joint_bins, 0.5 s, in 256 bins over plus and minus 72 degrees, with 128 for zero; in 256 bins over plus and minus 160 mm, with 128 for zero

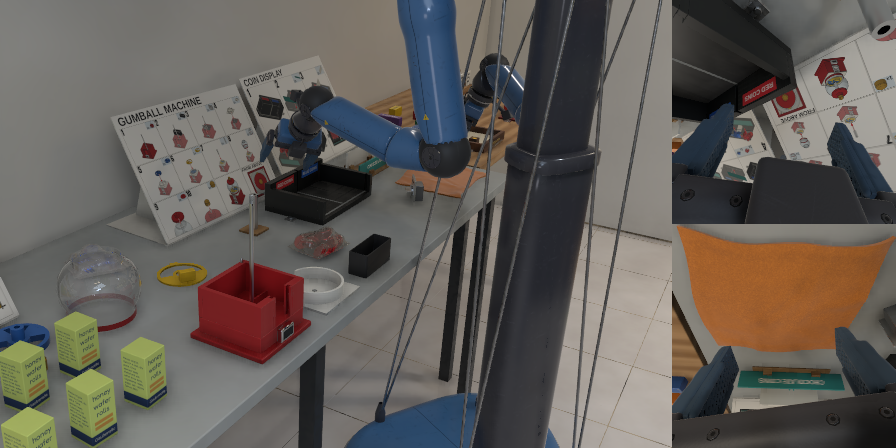R joints 15 -3 110 15 -92 -56, 471 -256 900, 30 20 -93, -69 72 -7, 94. L joints 20 -23 125 15 -64 135, 426 288 932, 66 -1 -75, 28 93 24, 94. Torso joints 752. Base. Camera -1124 1066 1508, 79 -47 -39, -50 -87 4

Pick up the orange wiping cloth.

130 128 127 129 127 140 255 128 128 128 128 128 128 255 128 128 128 128
